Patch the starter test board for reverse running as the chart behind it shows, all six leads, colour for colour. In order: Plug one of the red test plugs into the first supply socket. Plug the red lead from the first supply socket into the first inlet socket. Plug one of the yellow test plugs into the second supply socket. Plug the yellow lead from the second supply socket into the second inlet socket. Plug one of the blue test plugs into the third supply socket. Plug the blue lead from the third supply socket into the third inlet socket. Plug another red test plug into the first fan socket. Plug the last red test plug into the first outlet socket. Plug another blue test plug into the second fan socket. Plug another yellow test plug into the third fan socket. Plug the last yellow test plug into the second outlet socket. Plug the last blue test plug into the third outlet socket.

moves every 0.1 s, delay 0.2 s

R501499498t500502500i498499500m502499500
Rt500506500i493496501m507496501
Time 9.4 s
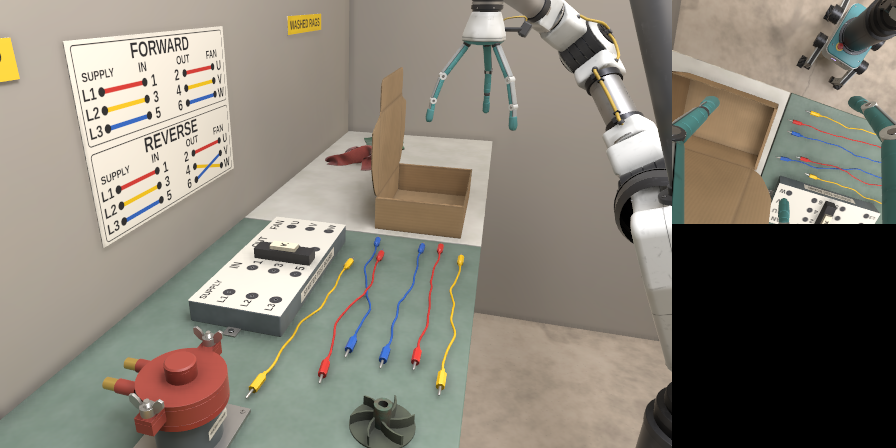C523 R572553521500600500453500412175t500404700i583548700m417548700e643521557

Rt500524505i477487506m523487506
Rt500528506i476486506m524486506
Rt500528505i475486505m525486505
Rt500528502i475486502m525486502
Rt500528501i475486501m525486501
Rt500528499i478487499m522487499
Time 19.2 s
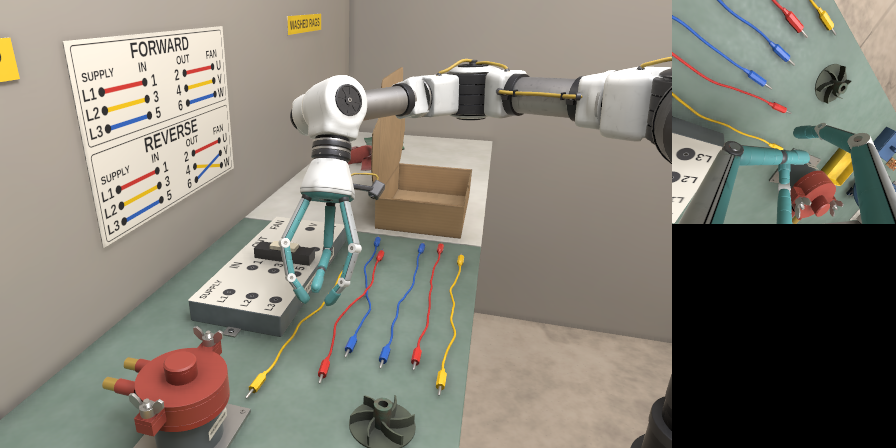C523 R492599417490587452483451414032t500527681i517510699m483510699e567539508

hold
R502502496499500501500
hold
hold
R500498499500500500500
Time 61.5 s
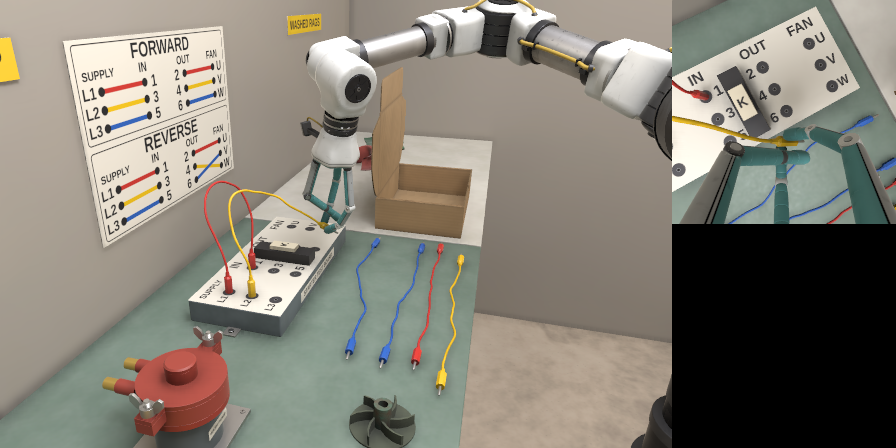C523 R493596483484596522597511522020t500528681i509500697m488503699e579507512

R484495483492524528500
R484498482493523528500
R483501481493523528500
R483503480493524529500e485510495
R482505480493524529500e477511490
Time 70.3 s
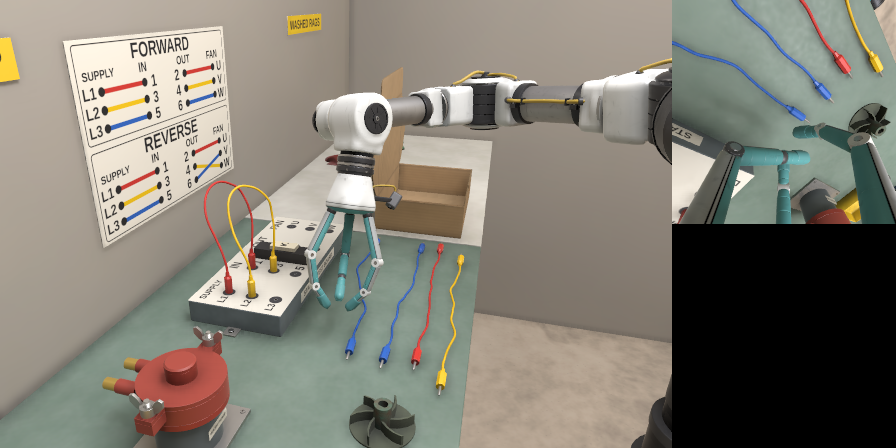C523 R500609429488592464492463408032t500528681i517510699m482510700e576545513

hold
hold
hold
R501499499
hold
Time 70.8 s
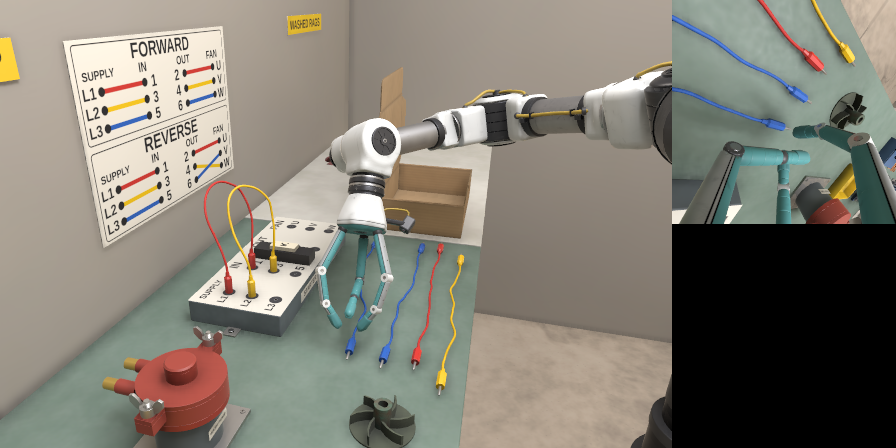C523 R504613424487584448480446418032t500528681i517510699m482510700e584552516

R501501500
R502507502
R503513504
R503519505
R503521504
R502520502500500500500
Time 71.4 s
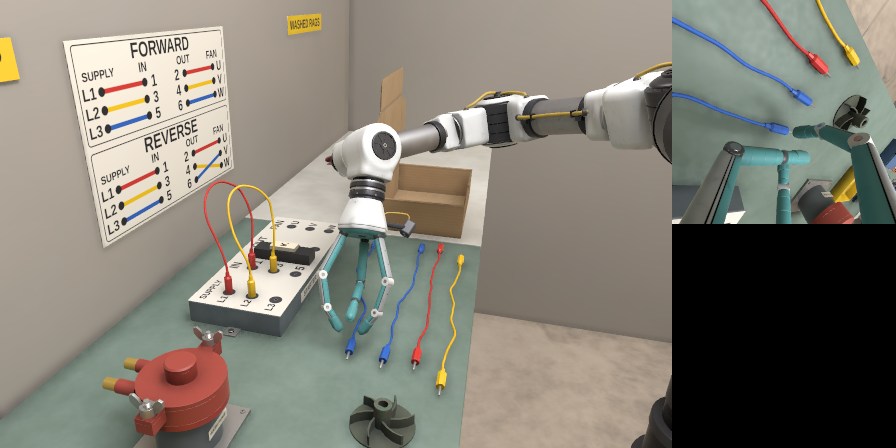C523 R505617425487584447480446418032t500528681i517510699m482510700e586554516

R501516500
R501510499
hold
hold
hold
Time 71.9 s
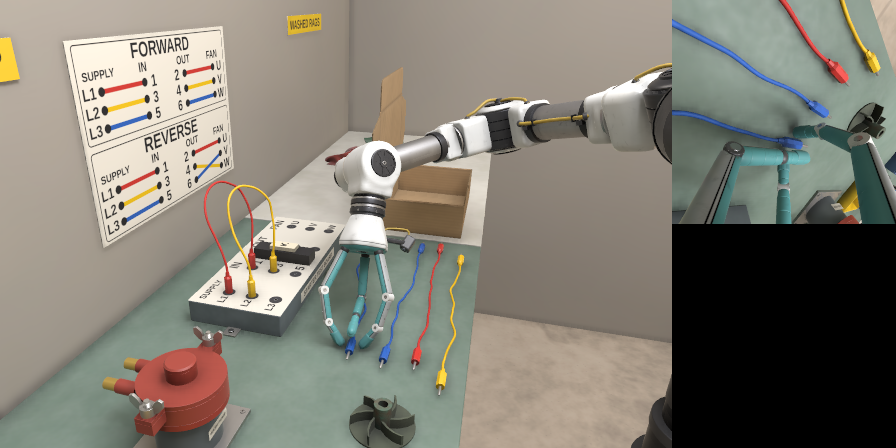C523 R505623426487584447480446418032t500528681i517510699m482510700e587557516

Ri496498500m505498500
Ri489494498m512494498
Ri489494498m513494497
Ri489493497m514492495
Ri488493497m514491494
Ri488493496m515491494
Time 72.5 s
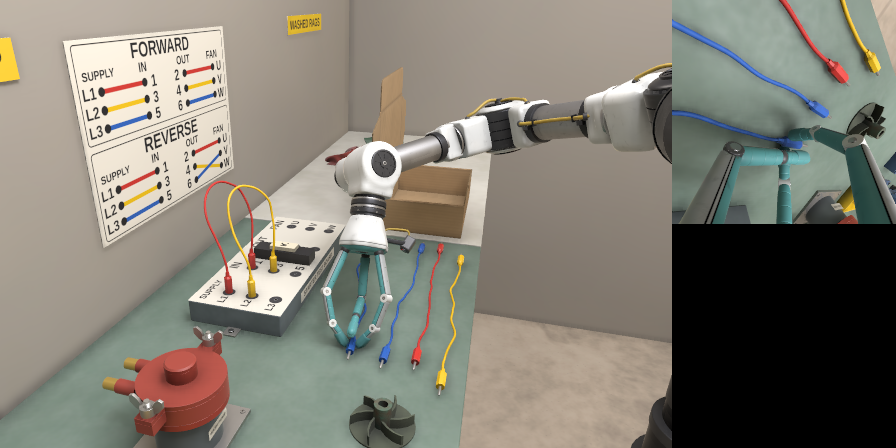C523 R505623426487584447480446418023t500528681i511506699m489507699e587557516

Rm515493494
Rm516496494
Rm517498494
hold
hold
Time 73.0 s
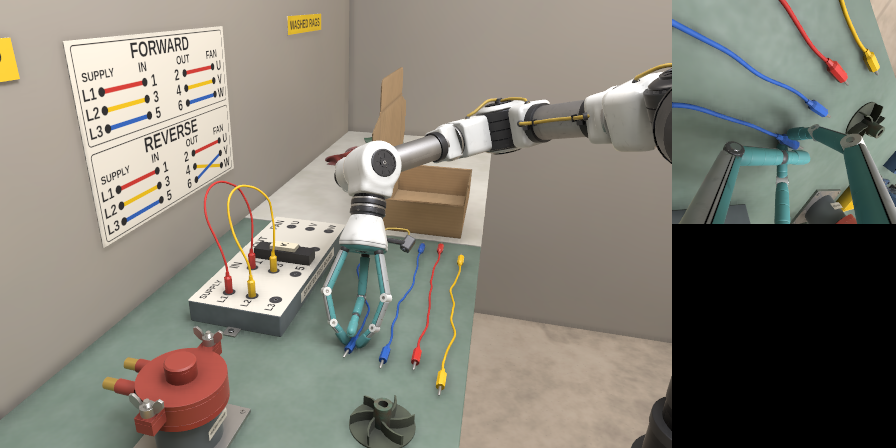C523 R505623426487584447480445419020t500528681i511504699m491502697e587556516

R501491500
R500479500
R497462500505497501500
R493452500511493503500
R488454500519487504500e465464490
R485462501525483506500
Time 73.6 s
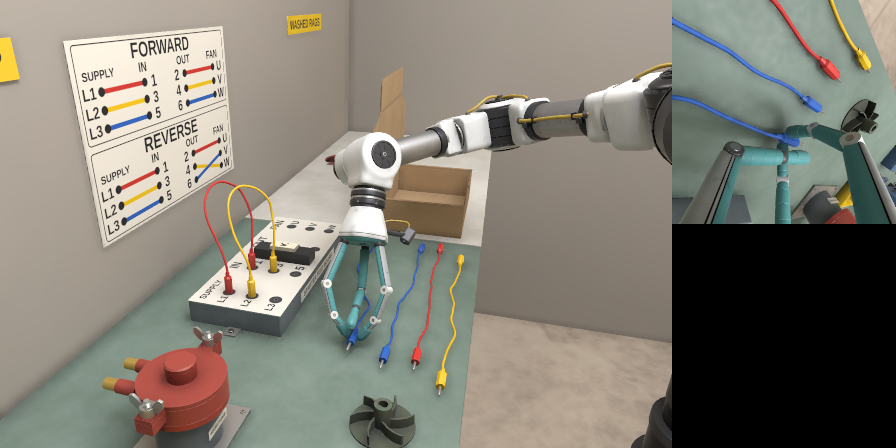C523 R505618426487584448481446418020t500528681i513502699m493502697e586554516

R483470502529481506500
R482473502530480507500
R482474503531480507500
R482475502531480508500
R482477502531480508500
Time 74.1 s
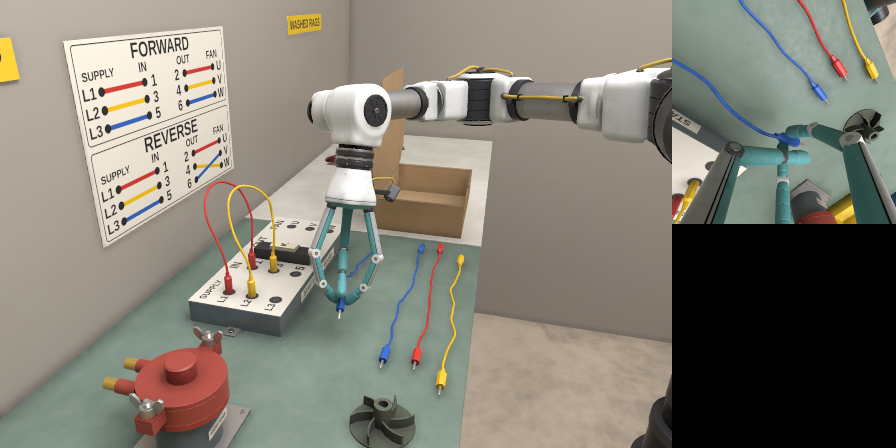C523 R499604429489596475504475403020t500528681i513501699m493502697e569539510

R483480502531480507500
R483484503531480507500
R483488503531480507500
R483492503531480508500
R483495503530480508500
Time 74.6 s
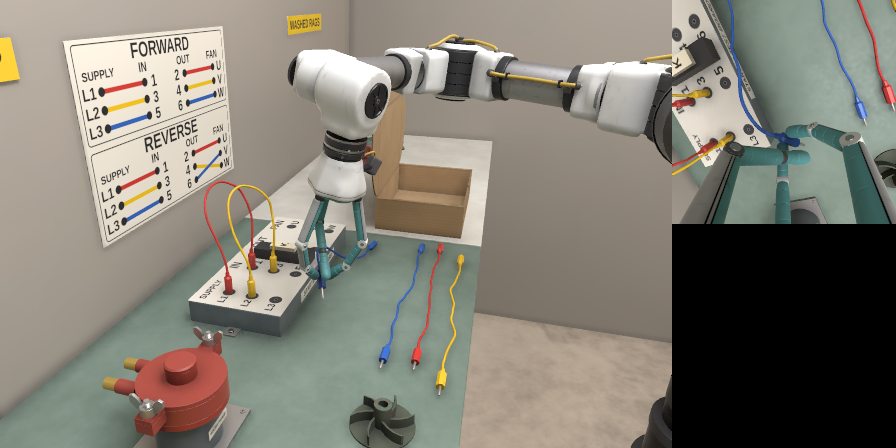C523 R491595433481597514532519407020t500528681i513501699m493502697e554525497

R483499503530480508500e481479469
R483502504530480508500
R483505504531480508500
R484507505530480507500
R484511505528481506500
